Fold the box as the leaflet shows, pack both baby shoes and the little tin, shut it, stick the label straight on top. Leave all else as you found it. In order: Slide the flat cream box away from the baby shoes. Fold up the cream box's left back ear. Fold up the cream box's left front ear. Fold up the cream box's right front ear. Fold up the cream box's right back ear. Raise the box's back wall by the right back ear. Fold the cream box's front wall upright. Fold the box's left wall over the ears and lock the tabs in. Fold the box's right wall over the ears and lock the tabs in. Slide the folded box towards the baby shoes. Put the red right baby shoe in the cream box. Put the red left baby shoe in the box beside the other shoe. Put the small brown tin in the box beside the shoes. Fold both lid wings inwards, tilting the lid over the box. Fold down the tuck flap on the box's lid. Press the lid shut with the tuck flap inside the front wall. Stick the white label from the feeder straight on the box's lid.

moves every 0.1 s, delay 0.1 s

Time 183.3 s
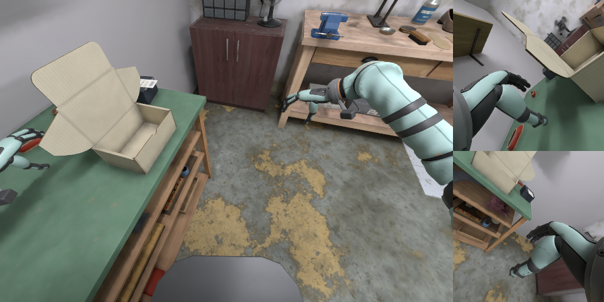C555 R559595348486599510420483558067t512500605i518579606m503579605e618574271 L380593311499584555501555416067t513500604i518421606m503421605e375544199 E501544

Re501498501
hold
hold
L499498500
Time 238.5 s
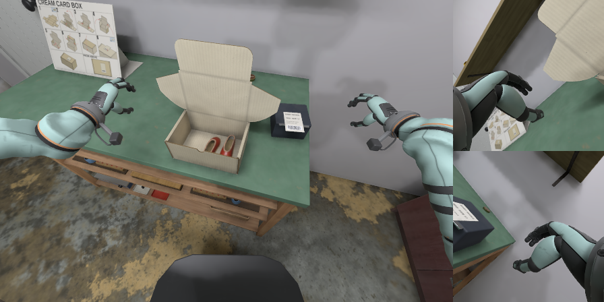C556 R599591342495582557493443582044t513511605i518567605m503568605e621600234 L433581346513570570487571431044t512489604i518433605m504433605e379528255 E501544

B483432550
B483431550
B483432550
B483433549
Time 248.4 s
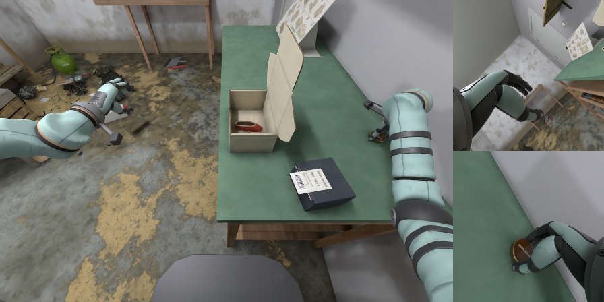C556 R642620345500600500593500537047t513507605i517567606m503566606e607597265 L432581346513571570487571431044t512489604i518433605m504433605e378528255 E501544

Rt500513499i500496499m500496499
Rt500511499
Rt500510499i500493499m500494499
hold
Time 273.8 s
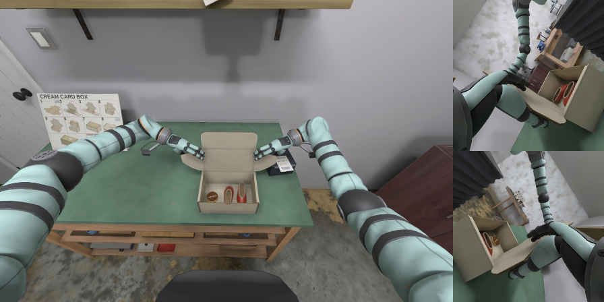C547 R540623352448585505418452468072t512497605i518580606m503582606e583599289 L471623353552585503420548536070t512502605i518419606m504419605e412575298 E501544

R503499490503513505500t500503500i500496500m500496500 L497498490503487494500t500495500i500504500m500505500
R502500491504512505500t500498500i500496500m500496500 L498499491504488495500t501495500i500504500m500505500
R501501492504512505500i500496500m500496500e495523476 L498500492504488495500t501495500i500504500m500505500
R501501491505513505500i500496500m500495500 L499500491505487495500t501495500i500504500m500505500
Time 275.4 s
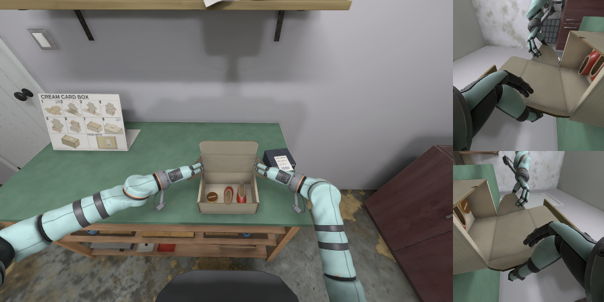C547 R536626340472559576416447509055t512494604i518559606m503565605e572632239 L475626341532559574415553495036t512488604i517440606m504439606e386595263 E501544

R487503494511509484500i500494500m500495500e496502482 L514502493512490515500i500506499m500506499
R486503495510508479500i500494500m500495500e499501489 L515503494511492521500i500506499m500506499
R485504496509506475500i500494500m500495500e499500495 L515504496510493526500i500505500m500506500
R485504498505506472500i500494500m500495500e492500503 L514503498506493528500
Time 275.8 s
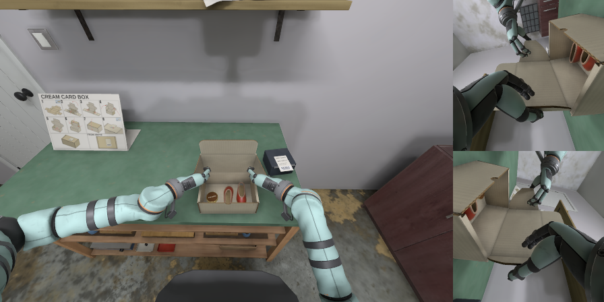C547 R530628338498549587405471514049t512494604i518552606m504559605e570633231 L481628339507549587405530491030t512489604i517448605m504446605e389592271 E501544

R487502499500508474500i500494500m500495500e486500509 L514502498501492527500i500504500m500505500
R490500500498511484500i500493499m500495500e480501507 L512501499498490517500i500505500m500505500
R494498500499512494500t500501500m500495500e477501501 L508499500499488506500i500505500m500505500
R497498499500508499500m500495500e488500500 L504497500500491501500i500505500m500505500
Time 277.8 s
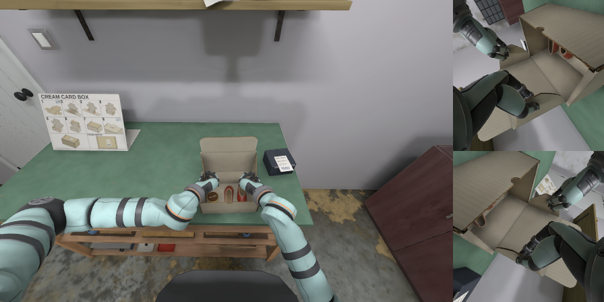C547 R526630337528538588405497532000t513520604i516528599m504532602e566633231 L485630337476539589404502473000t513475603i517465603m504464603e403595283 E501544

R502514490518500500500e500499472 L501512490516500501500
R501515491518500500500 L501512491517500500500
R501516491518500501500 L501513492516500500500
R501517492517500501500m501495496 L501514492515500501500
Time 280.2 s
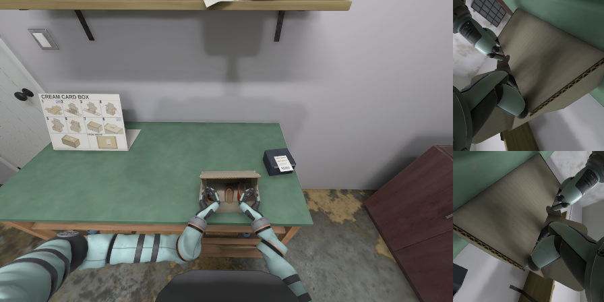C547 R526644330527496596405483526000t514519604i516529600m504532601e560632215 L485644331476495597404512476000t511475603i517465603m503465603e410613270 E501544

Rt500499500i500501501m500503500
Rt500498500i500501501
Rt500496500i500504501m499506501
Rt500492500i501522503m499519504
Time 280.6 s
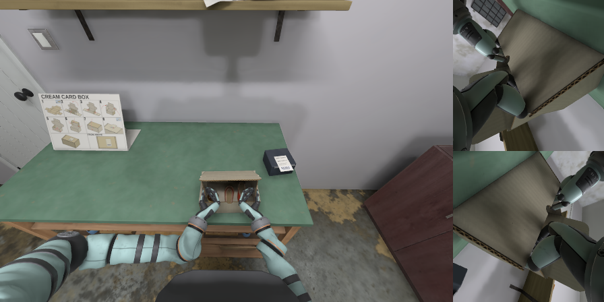C547 R526644331528496596405483527003t513518604i516531601m504534601e559632215 L486644331476496597404512476000t512475603i517465603m503465603e410613270 E501544

Rt500486499i501530503m499522503
R502499500t500479499i501531502m500528503
Rt500474497i500526501m500525501 Lt507473489m501507495
Rt501474495i500522500m500518501
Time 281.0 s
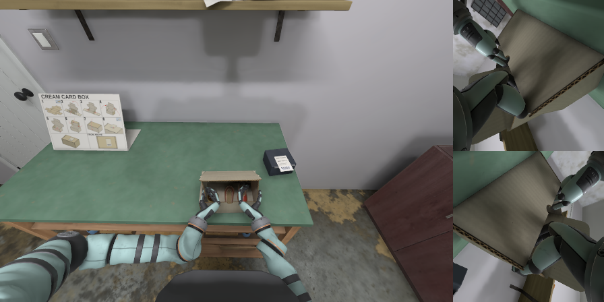C547 R526644331528496596405483527046t512503604i518561605m503561605e559632215 L486644331476496597404512476000t512475603i517465603m503465603e410613270 E501544

Rt502478493i500520500m500520500
Rt504485494i500517499m500519500
Rt504493497i500511499
Rt502499499
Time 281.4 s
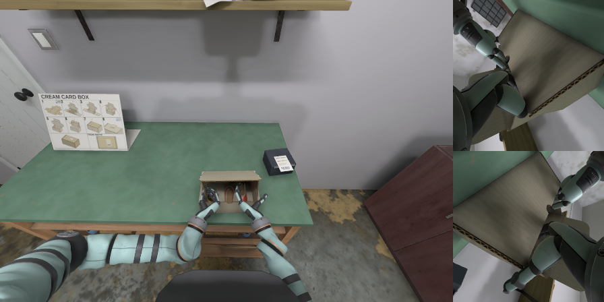C547 R526644331528496596405483527081t513478598i518586605m503586606e559632215 L485644331476496597404512476000t513475604i517465603m504465602e410613270 E501544

Rt503502501
Rt504505502
Rt502507503
R499496494t501507503
R497493488t501507503
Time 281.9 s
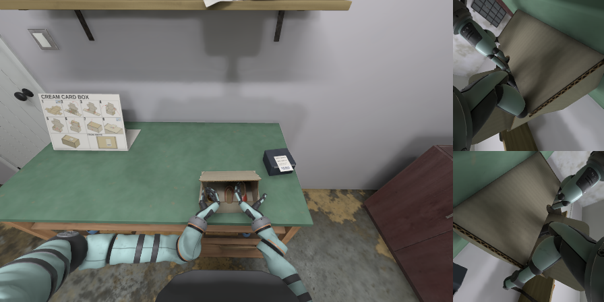C547 R526644330527496596405483526081t515484600i518589604m503590605e560632215 L485644331476496597404512476000t513475604i517465603m504465602e410613270 E501544

R496489483t502506503
R495486480t498503502
R500484481497499503500
R506480485493498506500t497500500
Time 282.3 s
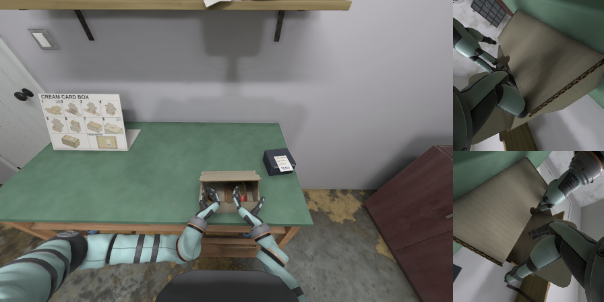C547 R524639323527497596405482527081t515489603i518589604m503590605e559630208 L485644331476496597404512476000t513475604i517465603m504465602e410613270 E501544

R514480492490497508500 Lm501508495
R519482500489495510500
R522483505488495511500
R522483506487496511500
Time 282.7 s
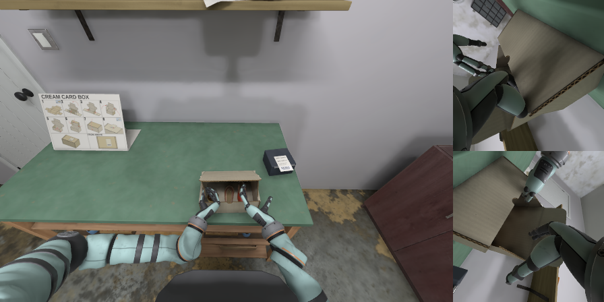C547 R530632320521516596407474524081t513489603i518589604m503590605e572629206 L485644331476496597404512476000t513475604i517465603m504465603e410613270 E501544

R522483505487496511500
R521483505487495511500
R521483505487495511500
R522482505487495511500
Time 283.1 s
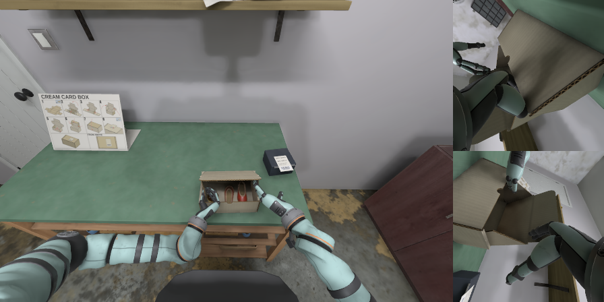C547 R539625322509538592410464524081t513489603i518589604m504589605e592626215 L485644331476496597404512476000t513475604i517465603m504465603e409613270 E501544

R522481507487496511500
R520482507486497511500e533479520
R515481507486499510500e525482520 L499501499
R510480508486501509500e519485522
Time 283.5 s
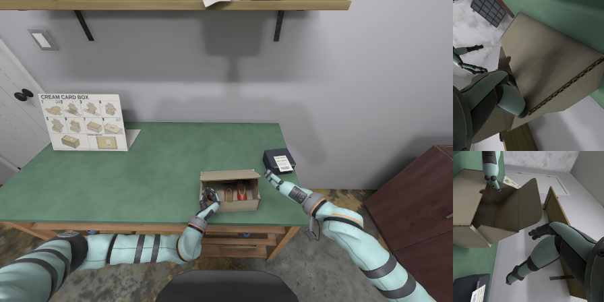C547 R548619325496558582415455528081t513489603i518589604m503590605e609617224 L485644331476496597404512476000t513475604i517465603m504465603e409613270 E501544

R505479509485503508500e509492525
R500478509484505507500e500498529
R495478510485507505500e493501534
R490478511485508504500e490502540
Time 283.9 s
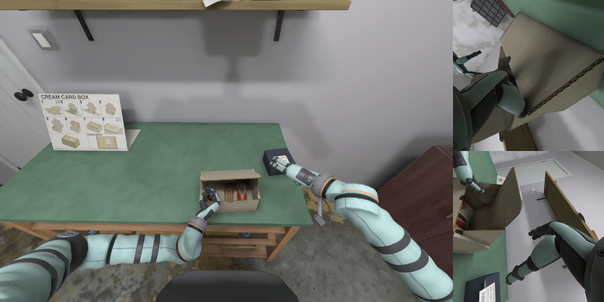C547 R549610328493575566423454544081t513489603i518589604m503590605e614613236 L485644331475496597404512476000t513475604i517466603m504465603e409613270 E501544

R488479510485509503500
R488479510485510502500
R487478510485510502500
R487479510485510503500
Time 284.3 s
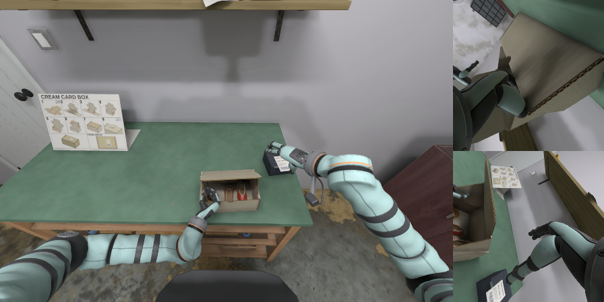C547 R544602333497588548432463564081t513489603i518589604m503590605e609612255 L485644331475497597404512476000t513475604i517466603m504465603e409613270 E501544

R484480510486510503500
R480481509486510502500
R471484506486509502500
R461488504486508502500
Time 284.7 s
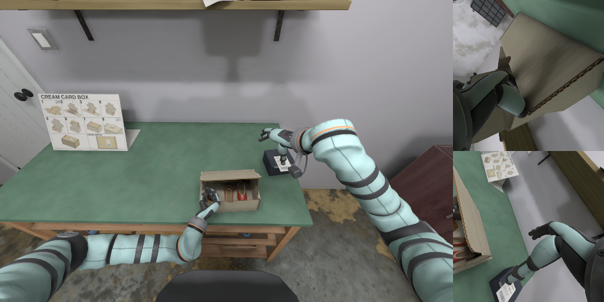C547 R536594336500596528444477580081t513489603i518589604m503590605e603602276 L485644330475497597404512476000t513475604i517466603m504465603e409613270 E501544

R454495500489506501500e463484535
R451501496492504501500e460492526
R449504494494503501500e459495520 Lt507473488i498514491
R449504493495503501500e458495517
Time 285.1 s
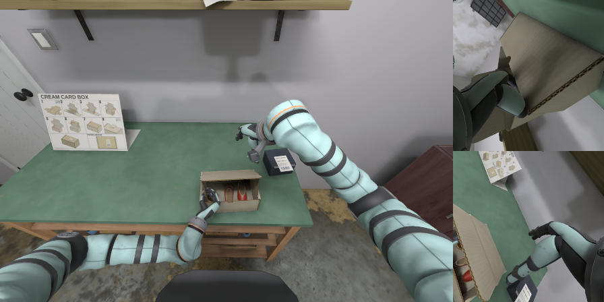C547 R516593336500599512452489587081t513489603i518589604m503590605e588595292 L485644330475497597404512476000t513475604i517466603m504465603e409613269 E501544

R449504493495503501500e457494514
R450505494495503501500e457494510
R452506495495502501500
R453508495496502501500e467486508
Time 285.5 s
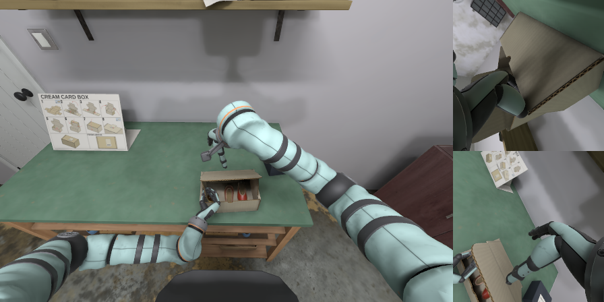C547 R493596333500600504456497590081t513489603i518589604m503590605e568592298 L486644330475497597404512476000t513475604i517465603m504465603e410613269 E501544

R467514499497502501500e483484508
R484520504e498492504
R496521506499500501500e504501500
R501517506
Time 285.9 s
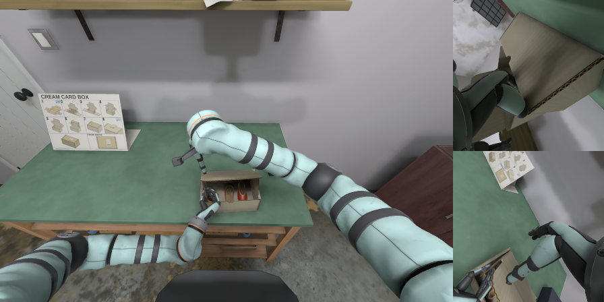C547 R481604333501600500458500591081t513489603i518589604m503590605e559586301 L486644330475497597404512476000t513475604i517465603m504465603e410613269 E501544

R502510504
hold
hold
R500499499
hold
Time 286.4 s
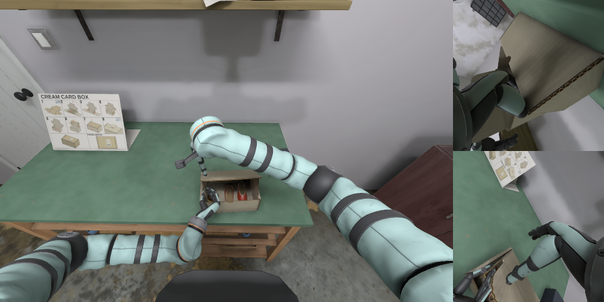C547 R481608335500600499458500591081t513489603i518589604m503590605e560588300 L486644330475497597404512476000t513475604i517465603m504465603e410613269 E501544

R501502496
R503506493499500499500
R504510492
R503511491498501499500
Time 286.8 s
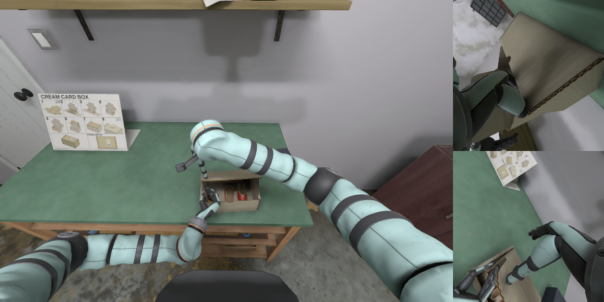C547 R482610333501600499458502591081t513489603i518589604m503590605e561589300 L486644330475497597404512476000t513475604i517465603m504465603e410613269 E501544

R503512491498503499500
R503514493498503499500
R503515494498504499500
R503515496498504499500
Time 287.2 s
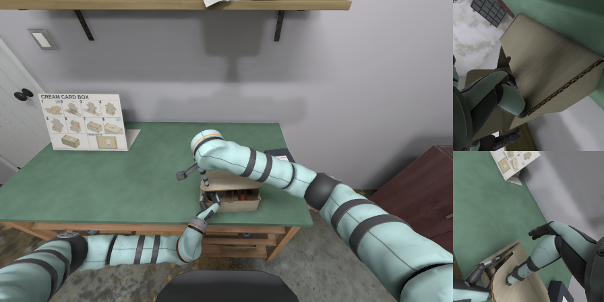C547 R483616330502600495462505592081t513488603i518589604m503590605e561592298 L486644330475497597404512476000t513475604i517465603m504465602e410613269 E501544

R502516498499504500500
R503517499499505500500t500503501
R503517501501506500500
R503516503504506501500t500504501
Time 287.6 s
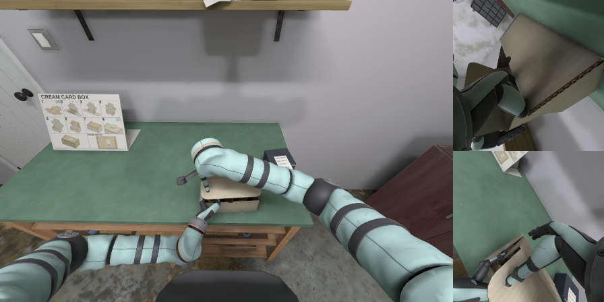C547 R484623329502600492468508595081t513487602i518589604m503590605e561595297 L486644330475497597404512476000t513475604i517465603m504465602e410613269 E501544

R503515504505506501500t500505502
R504514506505507501500
R503513508505507501500
R503511508505506501500t500505502
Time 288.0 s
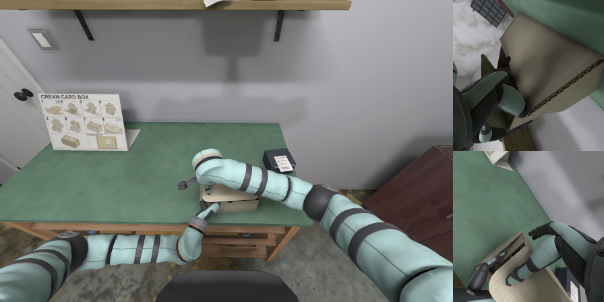C547 R485629332501600498478503597081t513488603i518589604m503590605e561599294 L486644330475497597404512476000t513475604i517465603m504465602e410613269 E501544

R502507505t501505502
R501503501502501501500
Rt501505502
hold
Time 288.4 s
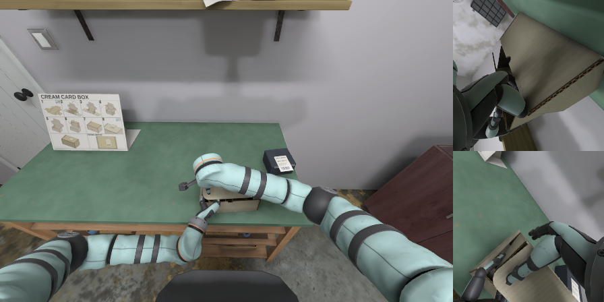C547 R485631334500600501482499598081t513489603i518589604m503590605e561600293 L486644330475497597404512476000t513475604i517465603m504465602e410613269 E501544

Rt500503501i500499501m500498500 Lt505476491i498512493
L499499499t502490497i499505497m501503498
L499498499t500501500i500499500m500499500
Rt500504501 L499497499t500501500
L499496499t500501499i499498500m500498500
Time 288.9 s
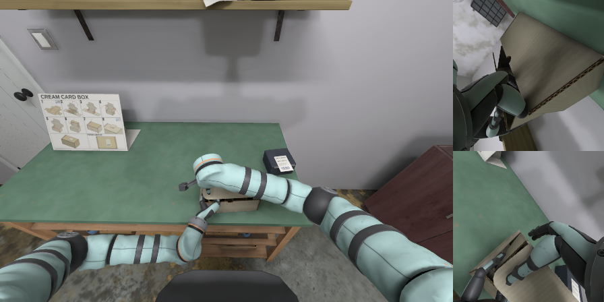C547 R485631333500600501482499598081t513489603i518588605m503588605e562600293 L485644330475497597404512476000t513477604i518464603m503465603e409613269 E501544

Rt500505502 L501496494t500501499i500498500m500498500
R501499500 L504497486t500503499i500494500m500494500
R501499500t501506502 L506498479t500508500i500487501m499482501
Rt501507502 L506498476t499513500i500478502m499470503
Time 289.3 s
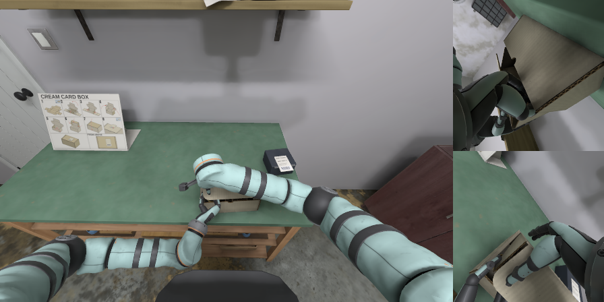C547 R485631333500600501482499598081t512488603i518588605m503588605e562600293 L486643326475497597404512476007t513481603i517461603m503460602e409614268 E501544

Rt501508502 L497496477497504499500t499519500i500476502m500468500e487495496
Rt501509503 L485495482492509498500t499519500i500479502m502474499
Rt500509503 L475494488489511498500t500507500m502481497
L470493493488512498500t500497500m501488498
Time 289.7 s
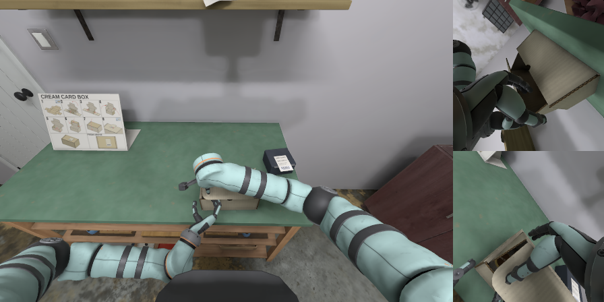C547 R485631334499600501482499598081t514489603i518588605m503588605e561600293 L483642318484505599402512484058t512501604i517434605m505425603e403611266 E501544

Rt499508502 L469493495488513497500t500492500m500495499
L470493496488513497500t500492501i500499500m500501501e467453502
L472493498488512496500m498504502e472453501
Rt498504501 L473494500487510496500m498509503e477457499
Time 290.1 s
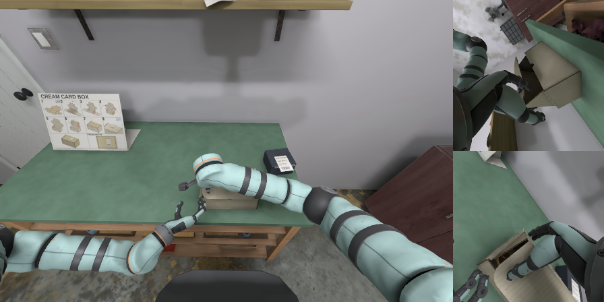C547 R485631334500600501482499598081t514494605i518588605m503588605e562600293 L470641315504524597401514500056t512493604i518431606m506418603e387592266 E501544

Rt498502501 L477495506485507497500t500499500m498510502
L484495512483503496500m499509502
Rt498501500 L490496516483499496500m499505501
Rt498500500 L494497519483496496500m500502500
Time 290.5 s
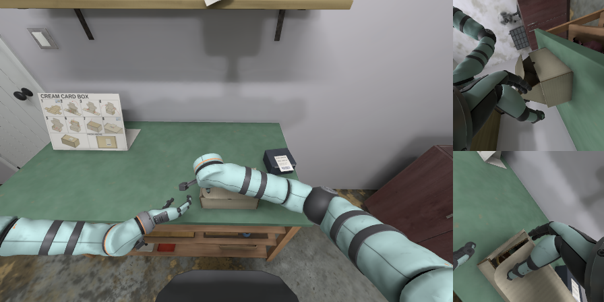C547 R485631334500600501482499598081t514494605i518588605m503588605e562600293 L461639318514546588402521504049t512491605i518431606m504429605e379576266 E501544

Rt498500500 L496497520483495496500
Rt498500500 L496497520483495497500
Rt498500500 L495496521484494497500
Rt498500500 L496496520484494496500
